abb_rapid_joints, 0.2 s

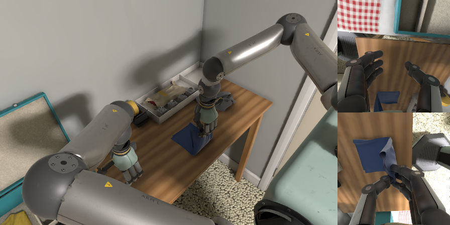R joints 109 33 -114 111 -71 8 -12, 496 -155 132, 2 0 -100, -100 2 -2, 0, tips 0 -7 145, 23 2 145, 0 10 149, -23 2 146. L joints 113 32 -123 101 -65 11 -22, 560 194 134, 7 0 -100, 100 2 7, 49, tips 0 34 145, 23 -33 147, 0 -32 147, -23 -33 147. Torso joints 704. Base. Camera 96 406 886, 53 -49 -69, -70 -72 -3
T_ROB_R: MoveAbsJ [108.5,32.8,-114.0,110.9,-71.5,8.0,-12.2], vmax, fine, tool0;
T_ROB_R: g_MoveTo 0.0;
T_ROB_R: Set_thumb [0.0,-6.7,145.0];
T_ROB_R: Set_index [23.0,1.5,145.1];
T_ROB_R: Set_middle [0.0,10.4,148.7];
T_ROB_R: Set_ring [-23.0,1.5,145.9];
T_ROB_L: MoveAbsJ [113.1,32.1,-123.2,100.9,-64.7,11.1,-22.1], vmax, fine, tool0;
T_ROB_L: g_MoveTo 48.8;
T_ROB_L: Set_thumb [0.0,34.1,145.0];
T_ROB_L: Set_index [23.0,-32.5,146.7];
T_ROB_L: Set_middle [0.0,-32.4,146.8];
T_ROB_L: Set_ring [-23.0,-32.6,146.6];
Set_torso [704.0];
Set_base [0.0,0.0,0.0];

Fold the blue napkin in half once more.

T_ROB_R: MoveAbsJ [108.5,30.4,-116.0,105.5,-70.2,10.8,-19.1], vmax, fine, tool0;
T_ROB_R: Set_thumb [0.0,-1.7,142.9];
T_ROB_R: Set_index [23.0,1.5,145.0];
T_ROB_R: Set_middle [0.0,1.4,145.5];
T_ROB_R: Set_ring [-23.0,1.5,146.0];
T_ROB_L: MoveAbsJ [113.0,32.1,-123.2,100.9,-64.7,11.1,-22.1], vmax, fine, tool0;
T_ROB_L: g_MoveTo 49.4;
T_ROB_L: Set_thumb [0.0,35.2,145.1];
T_ROB_L: Set_index [23.0,-32.8,146.7];
T_ROB_L: Set_middle [0.0,-32.7,146.8];
T_ROB_L: Set_ring [-23.0,-32.9,146.6];
Set_base [-0.1,0.0,0.0];
